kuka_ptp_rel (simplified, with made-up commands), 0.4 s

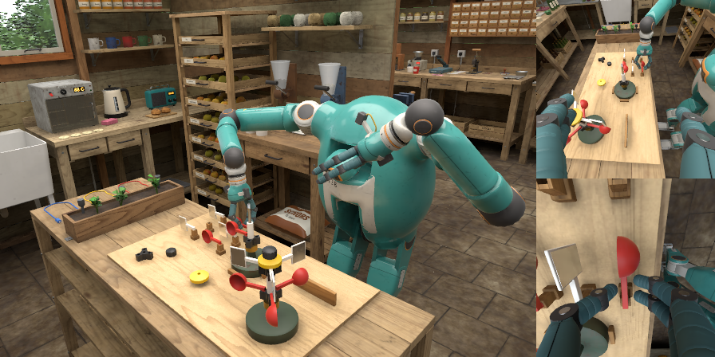R joints 51 81 -54 125 83 -71 -124, 352 -271 60, 2 16 -99, -100 1 -2, 20, tips 0 -19 145, 12 18 147, -12 18 147. L joints 59 60 -4 105 -66 93 -125, 428 171 384, 7 -78 -62, -99 0 -11, 126, tips 0 75 145, 12 -74 147, -12 -74 147. Torso joints 477. Base. Camera 1182 685 715, -66 -66 -36, -70 72 -3

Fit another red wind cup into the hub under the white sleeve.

R: GRIP(8.7)
R: SET_thumb({thumb_x 0.0, thumb_y 6.6, thumb_z 0.3})
R: SET_index({index_x 0.0, index_y -6.1, index_z 0.8})
R: SET_middle({middle_x 0.0, middle_y -6.3, middle_z 0.8})
